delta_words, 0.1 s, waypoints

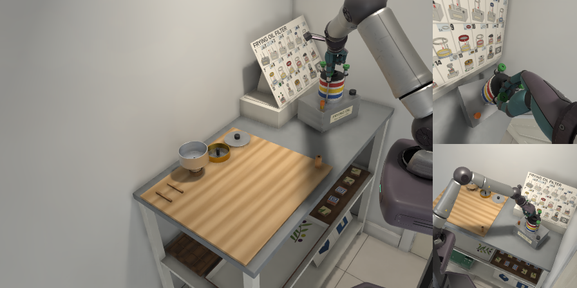R 402 659 1346, -2 100 -1, 38 2 92, 18, tips 17 31 124, 24 63 125, 7 64 125, -10 43 56, -22 42 51. Base. Camera 1769, -5 59 81, 100 8 0

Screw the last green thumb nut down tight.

R left 1 up 1 near 1 cw 54 tipright 1 close 14t500516494i499492498m499491496r500500500l500500500 B500500500
